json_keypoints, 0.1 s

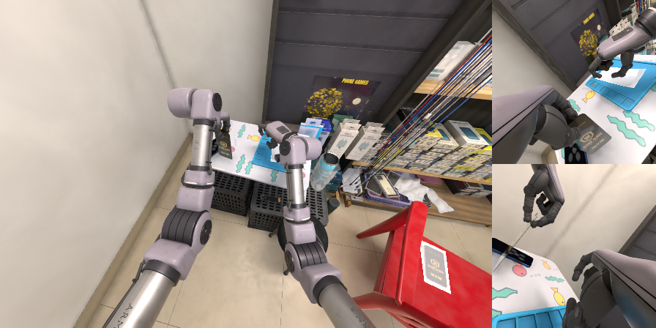R 737 -111 650, 47 25 -85, 75 40 53, 17, tips 15 24 109, 23 69 109, 5 43 74, -11 40 66, -27 37 60. L 713 62 703, 1 -1 -100, -83 55 -2, 0, tips 13 -42 123, 21 -58 125, 5 -57 125, -12 -43 56, -28 -40 51. Base. Head -3 53. Camera 234 -4 1149, 60 -3 -80, -5 -100 0
{"right": {"points": [681.5, -141.1, 752.0, 723.5, -118.4, 640.4, 751.0, -103.9, 659.8], "thumb": [15.4, 24.3, 108.7], "index": [22.9, 68.6, 109.2], "middle": [5.0, 43.4, 74.1], "ring": [-11.3, 40.1, 65.9], "little": [-27.0, 37.4, 59.7]}, "left": {"points": [711.4, 63.5, 823.3, 704.6, 67.4, 703.1, 721.5, 56.1, 703.5], "thumb": [13.5, -41.7, 122.8], "index": [21.4, -57.7, 125.4], "middle": [5.0, -56.5, 125.0], "ring": [-11.8, -43.3, 55.9], "little": [-27.8, -40.2, 51.2]}, "base": [0.0, 0.0, 0.000], "head": [-0.052, 0.929]}

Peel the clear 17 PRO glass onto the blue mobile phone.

{"right": {"points": [681.7, -141.0, 752.1, 723.7, -118.2, 640.5, 751.3, -103.7, 659.9], "thumb": [15.5, 24.4, 108.7], "index": [23.2, 69.2, 109.9], "middle": [5.0, 43.4, 73.9], "ring": [-11.3, 40.1, 65.7], "little": [-27.1, 37.7, 60.0]}, "left": {"points": [714.5, 65.3, 835.7, 707.8, 69.1, 715.5, 724.5, 58.0, 715.9], "thumb": [13.3, -42.1, 122.6], "index": [21.2, -56.7, 124.7], "middle": [5.0, -55.6, 124.3], "ring": [-11.7, -43.3, 55.8], "little": [-27.5, -40.3, 51.1]}, "base": [0.0, 0.1, 0.000]}
